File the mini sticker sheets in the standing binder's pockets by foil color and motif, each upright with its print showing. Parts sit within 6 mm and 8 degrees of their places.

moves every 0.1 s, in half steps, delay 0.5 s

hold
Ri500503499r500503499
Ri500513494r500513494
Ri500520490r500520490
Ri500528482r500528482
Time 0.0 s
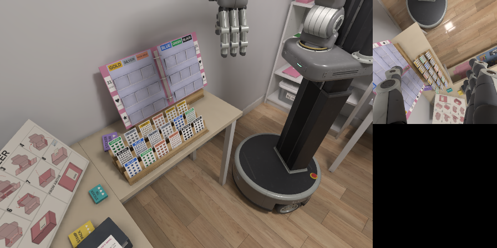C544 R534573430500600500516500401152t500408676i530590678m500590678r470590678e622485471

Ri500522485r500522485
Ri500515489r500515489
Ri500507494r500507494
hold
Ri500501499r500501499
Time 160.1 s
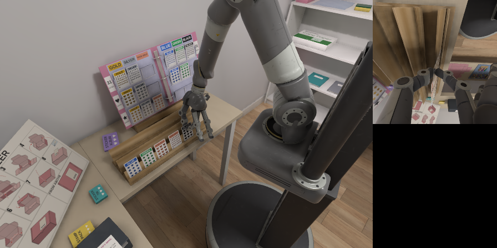C544 R497674430472593475566500425000t500488676i530624657m500510679r470621660e539526401

R510418546503498502500i500495503r500504497
R514436571502500501500
R517454587502500501500i500495503
R519464596502498501500i500495503r500504497
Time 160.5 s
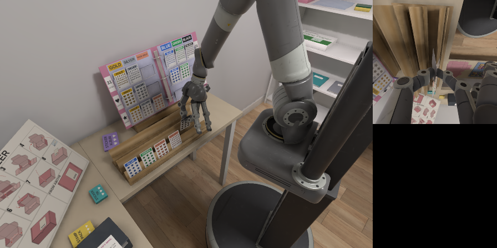C544 R497660430470593476566502425000t500489675i530615665m500508678r470611668e549520396

R519468596
R520468594502498501500
R519468596
R519466596502500501500
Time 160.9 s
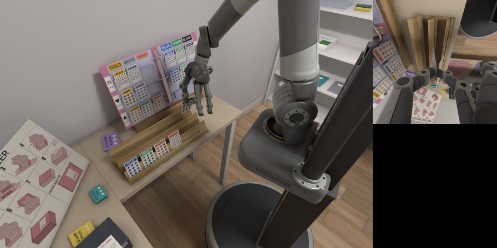C544 R500643442468592479567506426000t500489675i530609668m500508678r470610669e563515393

R519468596503498502500
R520468594
R520468594
R519466596502500501500
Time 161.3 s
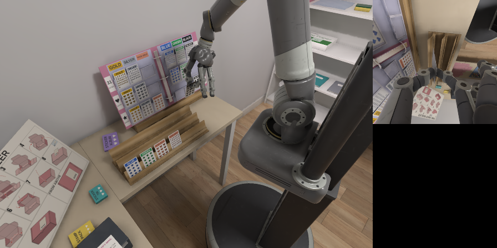C544 R505636463468592479568507427000t500489675i530605671m500508678r470610669e558518399

R519466596503500502500
R520468594503498502500
R518470593503498502500
R513484594
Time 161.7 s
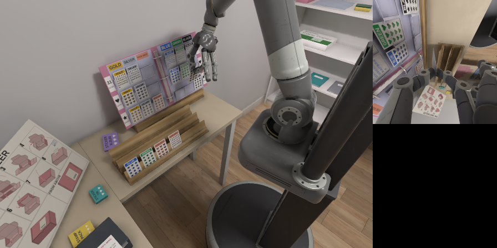C544 R509628484468592480569508428000t500489675i530605671m500508678r470610669e552522409

R505502588
R493524566
R485536539503500502500
R487530515
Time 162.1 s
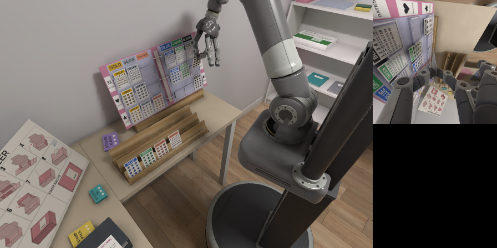C544 R514621505467592480569510429000t500489675i530605671m500508678r470610669e548529422

R492518504
hold
hold
hold
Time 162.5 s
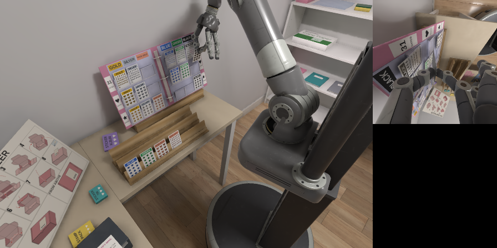C544 R514623521467592480570510429000t500489675i530605671m500508678r470610669e546540437

R496506502498500499500
R493512503
R495514504
R496512502
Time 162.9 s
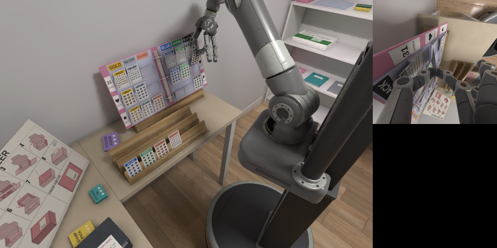C544 R513626523466592482570511429000t500489675i530605671m500508678r470610669e544542439

R498514503
R496518502500498500500
R498518499509498508500
R501518496517500517500
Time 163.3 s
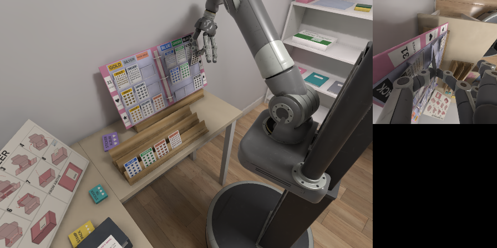C544 R512628523467592481570510429000t500489675i530605671m500508678r470610669e544543440

R499510497522500520500
R496504502524500521500
R495504507522500520500
R497506505519500515500
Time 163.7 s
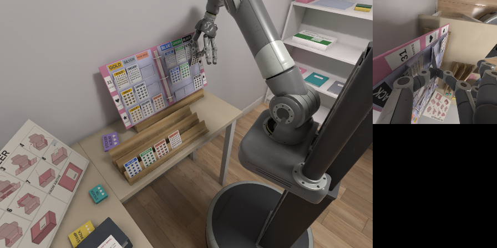C544 R512630523465592484570514430000t500490675i530605671m500509678r470610669e544543440

R499504502512500511500
R500502500507500507500
hold
hold
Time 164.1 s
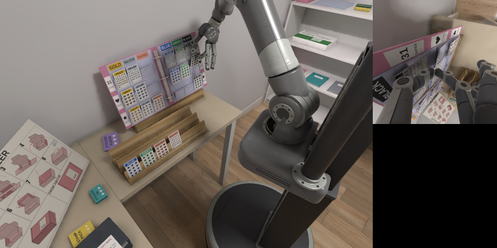C544 R511632524450587499566537434000t500488676i530605671m500509678r470610669e548536434

hold
Rt500503499m500497499r500502499
Rt500500499m500499500r500501500
Rt500498500m500501500
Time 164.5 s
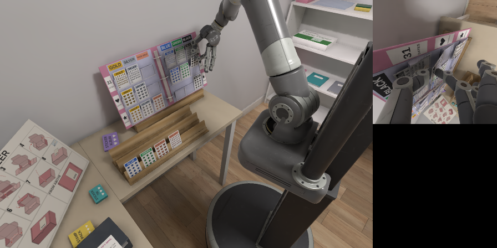C544 R511633525444583506563547438000t500487676i530605671m500509678r470610669e551533431

Rt500497500m500503500
Rt500496500m500504500
Rt500495500i500505497m500507500r500504497
Rt500497500i500512492m500505500r500508494
Ri500515490r500506495
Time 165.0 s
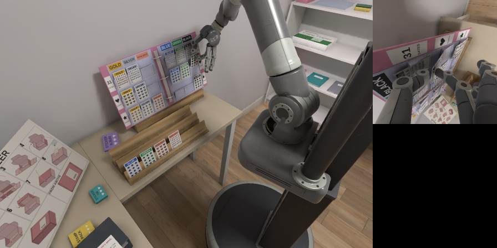C544 R511633525444583506563547438000t500486676i530605671m500510678r470611668e551533431

R501498498i500513490r500505496
Ri500508493r500507494
Ri500504496r500509493
hold
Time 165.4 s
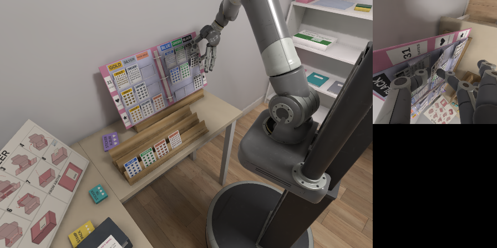C544 R511633525444583506563547438010t500482676i530607670m500515678r470611668e551533431

R501500498i500505496
Ri500505496r500501498
R501490498i500505496r500502498
R501474498r500503497
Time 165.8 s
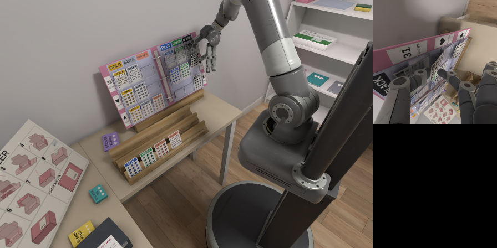C544 R511633524444583506562547438012t500481676i530619662m500517678r470619662e551533431

R510462490495502497500r500505496
R525458471488504492500
R529470447482506487500i500502498r500503497
R519486423481506485500
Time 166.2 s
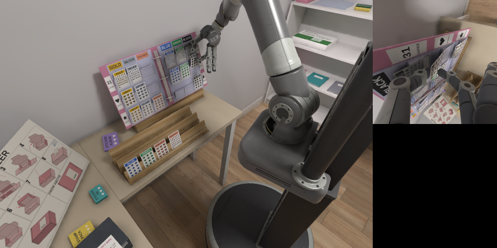C544 R511633524444583506562547438012t500481676i530622659m500517678r470622660e551533431

R499506410483504486500
R478524405488500489500
R468534410491498492500
R465536410492498494500i500503497
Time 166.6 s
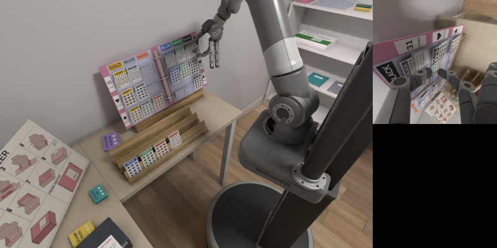C544 R515625520447585503563541434013t500481676i530623659m500517678r470625657e553530427

R465534410492500494500
R465534410493500493500
R463534409493500493500
R463534409493500493500
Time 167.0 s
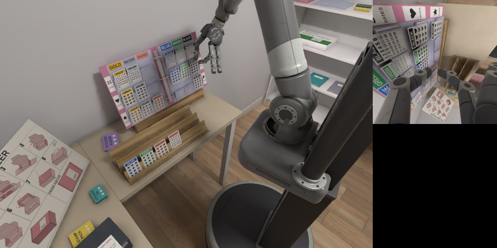C544 R513627500455589495564528428013t500481676i530623659m500517678r470625657e554524416

R467534411492498494500
R467532411492498494500
R465534410493500493500
R465534410493500493500
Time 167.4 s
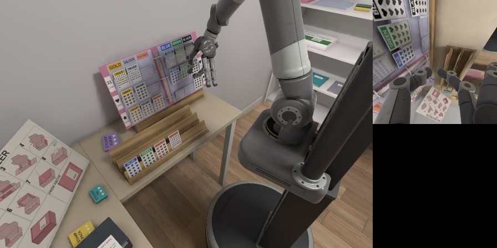C544 R505635480459591490565522427013t500481676i530622659m500517678r470625657e555520407

R465534413492500494500
R465534413493500495500
R465534410493500495500
R465532410493498493500
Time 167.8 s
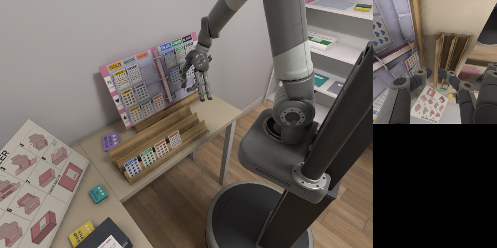C544 R497643461463592485566515426013t500481676i530622659m500517678r470625657e555519400

R467538414493498493500
R468546420493500495500
R476552437495500497500
R486552464
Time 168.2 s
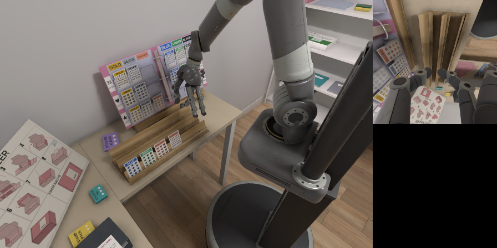C544 R489651441467592481566508425013t500481676i530622659m500517678r470625657e553518396

R495542487
R501526498
R502512501
hold
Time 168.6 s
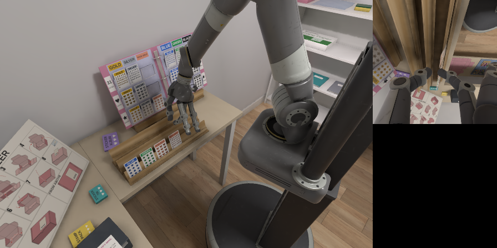C544 R482660422472593476567501426013t500481676i530622659m500517678r470625657e547520392

hold
hold
R505516496498500499500
R511532491
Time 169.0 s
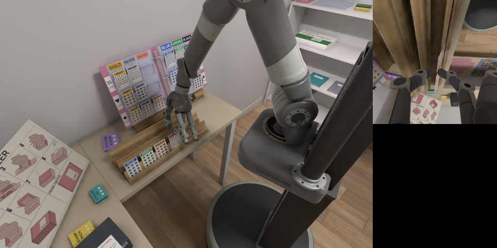C544 R481668419472593476567500426013t500481676i530622659m500517678r470625657e540524392

R512540489
R512534489499500502500
R507520493
hold
R500500500
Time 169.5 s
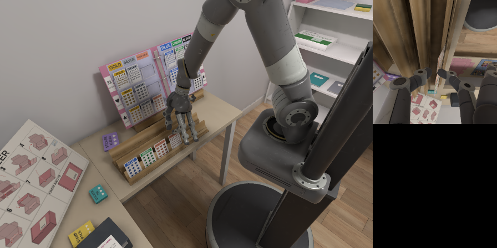C544 R481669419472593475567500426013t500481676i530622659m500517678r470625657e538525393

Rt500505500i500502498m500495500
Rt500506500m500494500
Rt500506500
Rt500506500m500494500
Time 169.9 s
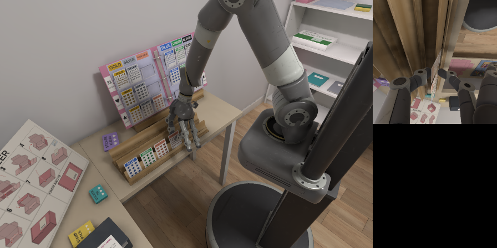C544 R483676417472593474567500426013t500481676i530622659m500517678r470625657e534527395

R500498500t500502499m500498499
R499484502t500504498i500502498m500494497r500497503
R498468503t500504498i500498502m500493497r500493506
R498458503i500496503r500493506
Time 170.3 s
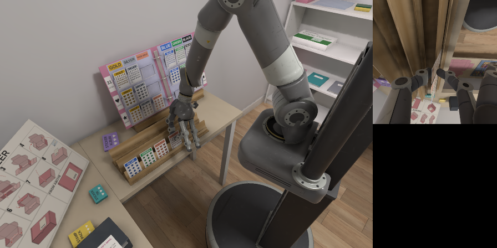C544 R483677417472593474567500426005t500485676i530622660m500513679r470625657e534527395

R499450502502500501500i500495504r500492506
R500428500503500502500r500492506
R501410503505500503500i500495504m500495498r500492506
R494404515505500503500r500492505
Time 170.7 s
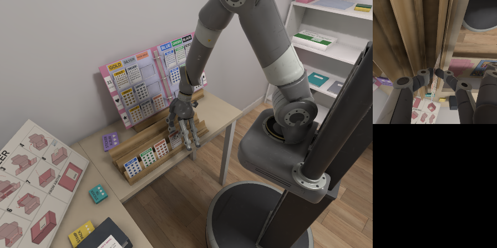C544 R483674417472592474567500426000t500488676i530621661m500510678r470624658e535527395

R485408529503500502500
R477418547502498501500i500500499r500496502
R471426563502498501500i500501499r500497502
R468432570502498501500
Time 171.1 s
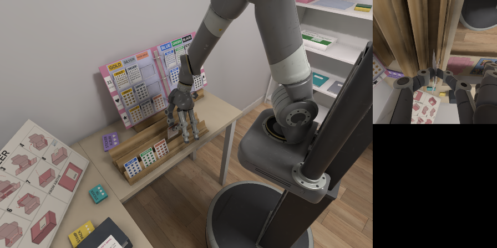C544 R483660417471593476567502426000t500488676i530616665m500509678r470614665e546521391

R467434572502498501500i500496503
R467436572502498501500
R467436572503498502500i500497502
R467436572
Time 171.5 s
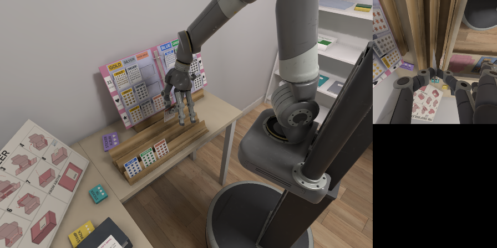C544 R480641425469593478567506426000t500489676i530612667m500509678r470607670e559516389

R469436573
R466436574502500504500i500499500
R466436574502498504500
R467436572i500498501
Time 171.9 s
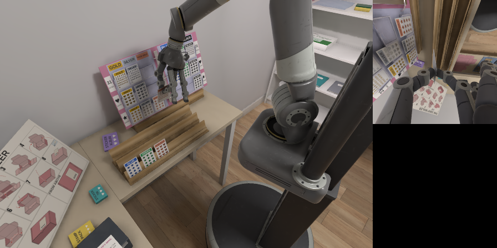C544 R473626441469593479568507427000t500489676i530610669m500509678r470605671e556517391

R467440572503498502500i500497502
R463454574
R462474573
R466508557501500503500
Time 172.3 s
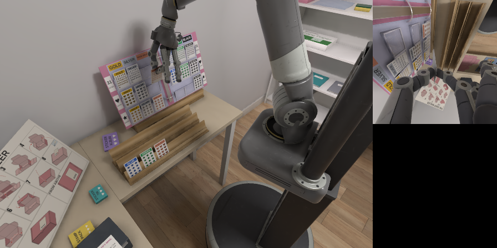C544 R466612457467592480569509428000t500489676i530609669m500509678r470605671e549520396

R473532535
R484528516
R493516507
R498508503
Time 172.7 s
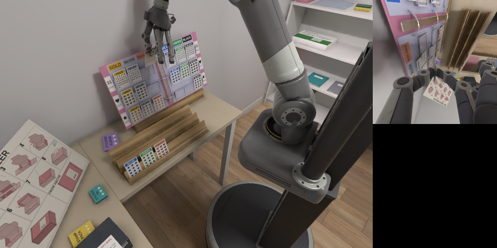C544 R459600473467593481570510429000t500489676i530606671m500509678r470605671e540526404

hold
hold
hold
hold
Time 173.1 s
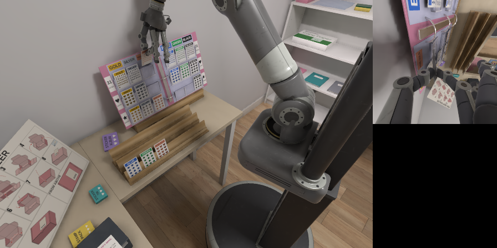C544 R454604480467592481570511429000t500489676i530606671m500509678r470605671e533533412

R500506500502500501500
R497512501
R496514502
R496512502
R499512502499500502500
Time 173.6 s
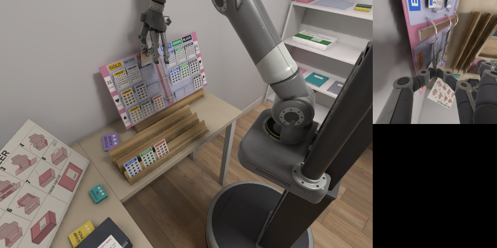C544 R454605481466592481570511429000t500489676i530606671m500509678r470605671e532533412

R500512500502500504500
R503512499512500511500
R506508495521500519500
R503504495526500523500
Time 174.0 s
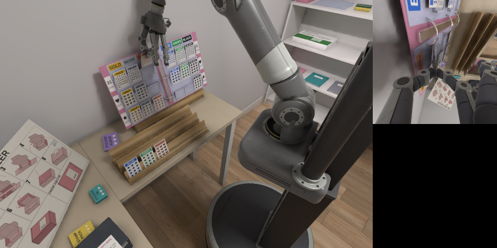C544 R453607481466592482570512429000t500489676i530606671m500509678r470605671e532533412

R498504503526500523500
R495506507522500520500
R497506505519500515500
R499504502512502511500
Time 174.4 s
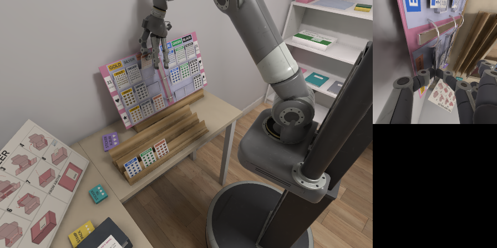C544 R453610481460591487569520430000t500489676i530605671m500509678r470605671e533532410

R499502502507502507500
R499502502
hold
hold
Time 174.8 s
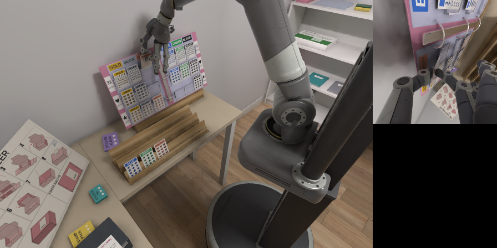C544 R452611482446584503564543436000t500488676i530605671m500509678r470605671e542524403

hold
R500500500t500503499m500496499
Rt500501500m500499500
R501500498t500499500m500501500
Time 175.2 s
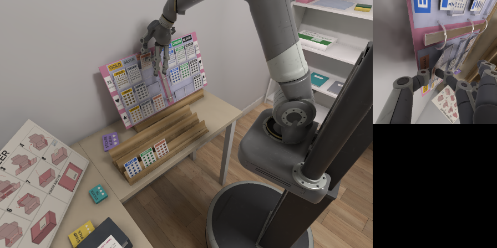C544 R452611482443582507561548438000t500487676i530605671m500509678r470605671e545523401

Rt500498500m500502500
Rt500497500m500503500
Rt500496500m500504500
Rt500496500i500509494m500505500r500509494
Ri500514490r500514490
Rt500498499i500515489r500515489
Ri500511491r500511491
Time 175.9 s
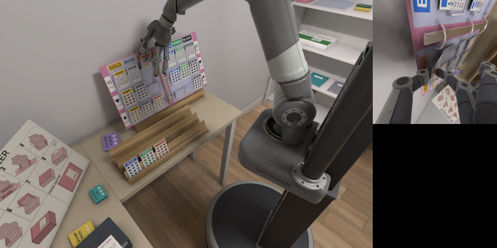C544 R452611482443582507561548438002t500486677i530605671m500511678r470605671e545522401

Ri500507494r500507494
hold
R501498498r500503498
hold
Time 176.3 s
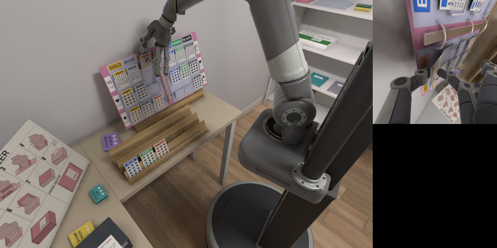C544 R452611482443582507561548438011t500482677i530615665m500516678r470614665e546522401

R501496498i500501499
R501482498
R505466496498500499500
R518460481490502493500
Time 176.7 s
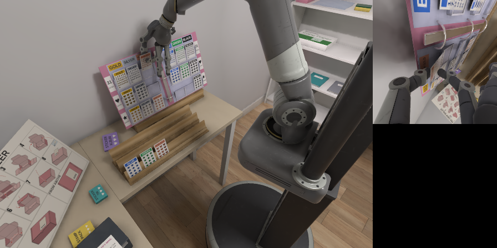C544 R452611482443582507561548438012t500481676i530623658m500516678r470623658e546522401

R532466461485504487500
R538490439480504484500
R536516420480504484500
R522544415483502486500
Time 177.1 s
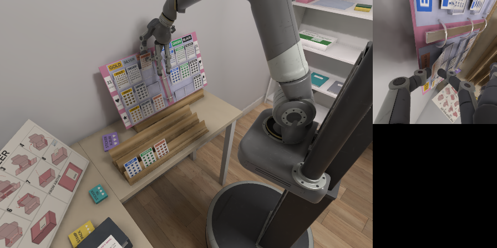C544 R452609482443582507561548438012t500481676i530624657m500516678r470625657e546522400

R512562419489500488500
R509570421491498489500
R507570420491498492500
R506568421490500493500
